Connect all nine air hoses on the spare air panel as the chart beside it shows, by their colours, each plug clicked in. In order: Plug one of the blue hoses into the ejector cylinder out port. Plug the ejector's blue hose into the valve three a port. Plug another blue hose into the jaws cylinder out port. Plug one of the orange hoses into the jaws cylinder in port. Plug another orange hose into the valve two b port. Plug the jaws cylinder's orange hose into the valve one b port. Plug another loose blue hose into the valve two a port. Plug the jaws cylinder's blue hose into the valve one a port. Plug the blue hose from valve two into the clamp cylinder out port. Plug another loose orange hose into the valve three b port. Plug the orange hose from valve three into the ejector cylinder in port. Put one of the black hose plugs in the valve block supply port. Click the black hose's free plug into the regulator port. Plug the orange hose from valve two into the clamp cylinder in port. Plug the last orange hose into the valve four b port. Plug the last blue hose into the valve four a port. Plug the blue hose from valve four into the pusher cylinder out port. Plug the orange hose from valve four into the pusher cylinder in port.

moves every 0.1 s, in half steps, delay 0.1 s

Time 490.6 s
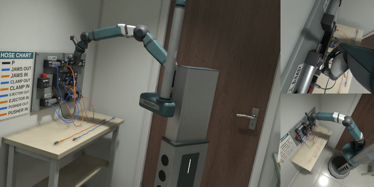C509 R385550703434564461527569567001t517535606i518556609m507545563e499480680

Rt500503499i500497499
Rt500499500i500501500
Rt500496501i500503500
Rt500494501i499505499
Rt500491501i499510499m500499505
Rt500496499i499508499m500499506
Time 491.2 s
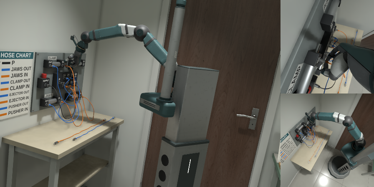C509 R385550703434564461527569567007t517530607i518560609m507545563e499480680

Rt500499499i500504500m500500506
Rm499500506
Ri500499500m499500505
R502498501m500499504
R509492505
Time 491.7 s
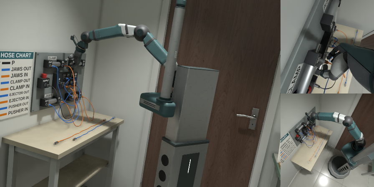C509 R385550703434564461527569567012t517528607i518566608m506544572e499480680

R520484509500502500500
R539484503m500500501
R557486494
R575492479504494501500
R587502466505486504500
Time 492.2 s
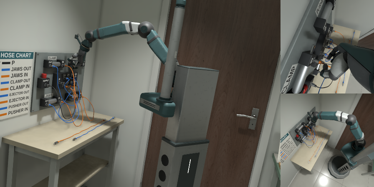C509 R395546703433564462527569567012t517528607i517566608m506543574e510470678

R592510457509478505500
R589518450513472506500
R577528446515468507500
R567534440515466505500
R553540438515466505500
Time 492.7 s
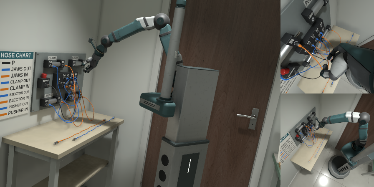C509 R419551690439565454505561579012t517528607i517566608m506543574e529458672

R543544436515466507500
R532548435515466507500
R524552436515468507500
R517556438513468506500
R509558436515466507500
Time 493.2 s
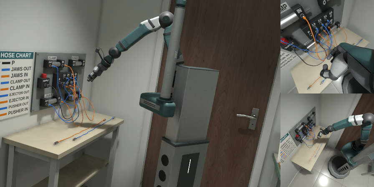C509 R429565672451568446475549584012t517528607i517566608m506543574e530458668

R503558435515466507500
R500558439514468509500
R495562439514468509500
R489564439516468510500
R484564440515468511500
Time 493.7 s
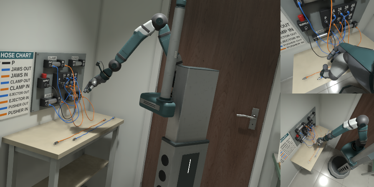C509 R430581656464573442446534577012t517528607i517566608m506543574e516464664

R482566441515468511500
R479568444515470511500
R476570446515470511500
R474574445516470514500
R471576448518470515500
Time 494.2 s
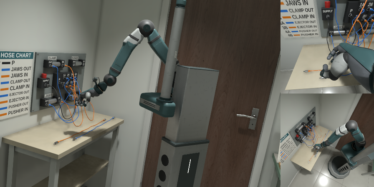C509 R425599642472578444424518563012t517528607i517566608m506543574e502475659

R465578452518472515500
R463580454518474515500
R462582462516476514500
R463580471515482513500
R469566485508490509500
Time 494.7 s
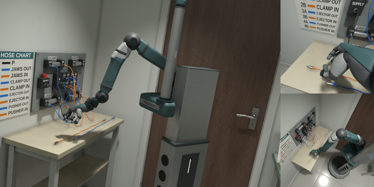C509 R415623629476585452409496540012t517528607i517566608m506543574e484501650

R476548496
R487524500
R497508501
R499500502
hold
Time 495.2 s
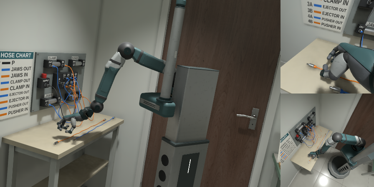C509 R411632627475585454408493538012t517528607i517566608m506543574e482508650

hold
hold
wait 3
R496510486500498500500
R491522472500494500500
R485534457502492501500
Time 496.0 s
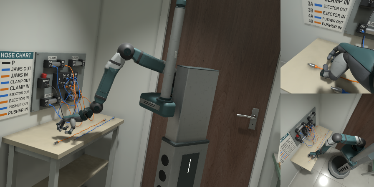C509 R410634624476585453407493536012t517528607i517566608m506543574e481511648

R483540450500490500500
R486540459500494500500
R492538472500496500500
R496528486
R498518493500498500500
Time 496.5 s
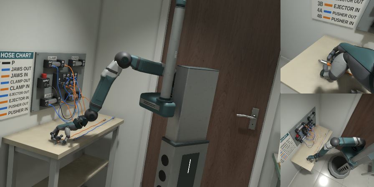C509 R407644615479585452405493531012t517528607i517566608m506543574e479522643

R501510496
hold
hold
hold
hold
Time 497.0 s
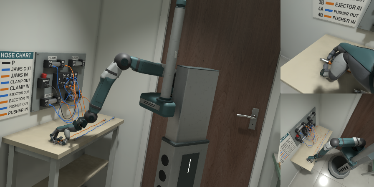C509 R407645615479585452405493530010t518529605i517566608m506543574e479523643

Rt499498502
Rt500503501i501495500
R499504502
Rt500503501i501495500
Rt499503501i500495500
Ri500495500
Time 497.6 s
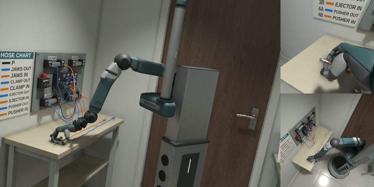C509 R407645615479585452405493530004t519532606i518560608m506543574e479523643

Rt499498501i501494500
Rt499503498i501494497m500500499
Rt500510495i502489493m500500497
Rt501515493i503486491
Rt501515493m500500497
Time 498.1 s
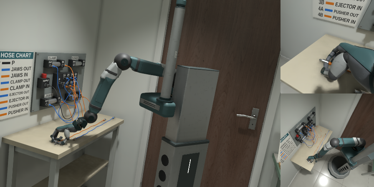C509 R407645615479585452405493530002t519533605i519556608m507543572e479523643

Rm500500497
Rm500500497
Rm500500497
hold
Rm500500497
Rm499496501
Ri503486491
